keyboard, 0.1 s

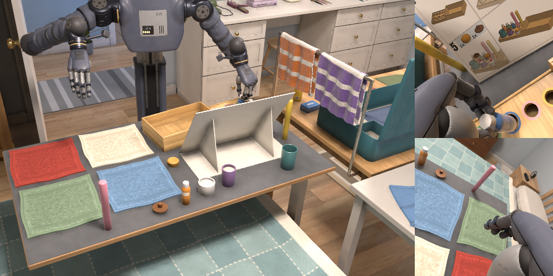R -418 711 1457, 0 100 0, 23 0 -97, 96, tips 15 -12 123, 21 106 124, 4 106 125, -13 107 122, -28 104 102. L 181 875 1751, -6 99 14, -56 -15 81, 13, tips 15 -30 124, 24 -57 125, 7 -59 125, -11 -43 56, -22 -42 51. Base. Camera 1004, 2 53 85, 100 -3 0

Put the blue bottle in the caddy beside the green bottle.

L> f1 l1 x13
